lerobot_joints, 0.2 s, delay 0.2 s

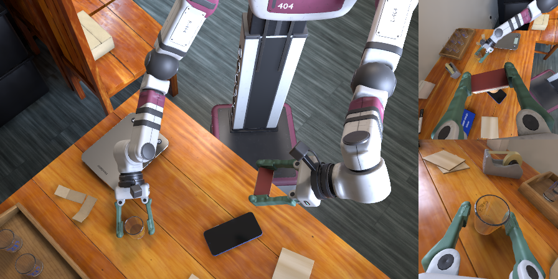R joints 10 30 62 73 -19 133, 532 -440 792, 88 5 -47, 5 -100 0, 67. L joints 70 -9 53 61 -97 119, 523 -140 1087, -23 -78 -58, -96 29 0, 63. Torso joints 812. Camera 810 -270 1841, -46 3 -89, 5 100 1
{"right_j1.pos": 10.3, "right_j2.pos": 30.1, "right_j3.pos": 61.8, "right_j4.pos": 73.2, "right_j5.pos": -18.9, "right_j6.pos": 132.7, "right_grip.pos": 67, "left_j1.pos": 70.3, "left_j2.pos": -8.9, "left_j3.pos": 52.7, "left_j4.pos": 61.4, "left_j5.pos": -96.9, "left_j6.pos": 118.8, "left_grip.pos": 63, "t1.pos": 811.7}

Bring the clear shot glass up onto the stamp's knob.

{"right_j1.pos": 10.2, "right_j2.pos": 29.5, "right_j3.pos": 62.1, "right_j4.pos": 70.4, "right_j5.pos": -18.3, "right_j6.pos": 134.8, "right_grip.pos": 26, "left_j1.pos": 70.2, "left_j2.pos": -8.9, "left_j3.pos": 52.8, "left_j4.pos": 61.4, "left_j5.pos": -96.9, "left_j6.pos": 118.8, "left_grip.pos": 54, "t1.pos": 811.7}
